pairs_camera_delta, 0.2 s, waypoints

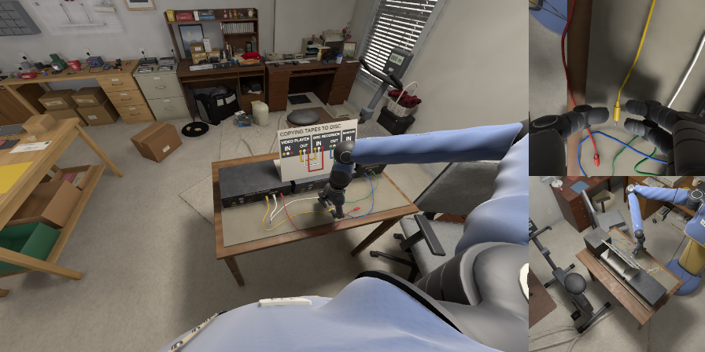R 329 166 885, 13 63 76, -34 -69 63, 22, tips 0 -23 158, 15 22 160, -15 22 160. Base. Camera 809, 0 -66 -75

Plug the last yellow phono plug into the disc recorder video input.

position x=+1 y=+10 z=+12 rotation rx=+0.0 ry=+0.2 rz=+0.3 grip=+1 index index_x=+0 index_y=+0 index_z=+0 middle middle_x=+0 middle_y=+0 middle_z=+0 | base forward=+0 left=+0 turn_left=+0.0
